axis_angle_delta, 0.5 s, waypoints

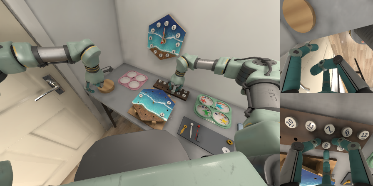R 542 -336 33, 0 0 -100, -88 -47 0, 33, tips 0 -25 147, 21 12 147, -21 12 147. L 519 176 151, 10 17 -98, -49 -85 -19, 46, tips 0 -28 102, 28 -16 147, -28 -16 147. Base. Camera 104 -13 559, 64 -10 -76, -15 -99 0

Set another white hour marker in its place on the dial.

right position: 0.0 0.1 -0.1; gripper: 1.8; thumb: 0.0 0.8 0.0; index: -0.8 -0.5 0.0; middle: 0.7 -0.5 0.0
left position: 0.0 0.0 0.0; thumb: 0.0 0.0 -0.1; index: 0.0 0.0 0.0; middle: 0.0 -0.1 0.0
base: 0.0 0.0 0.0
